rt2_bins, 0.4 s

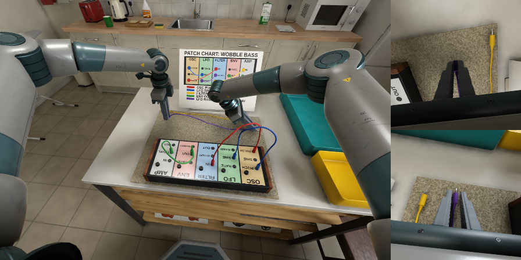R 664 -214 36, -1 -71 -70, -100 1 0, 18. L 664 197 71, 0 0 -100, 100 -4 0, 10. Base. Head 6 47. Camera 136 9 564, 67 7 -74, 10 -100 0

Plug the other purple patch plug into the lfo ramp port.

0 128 128 124 128 127 127 220 128 128 128 128 128 128 255 128 128 128 128 128
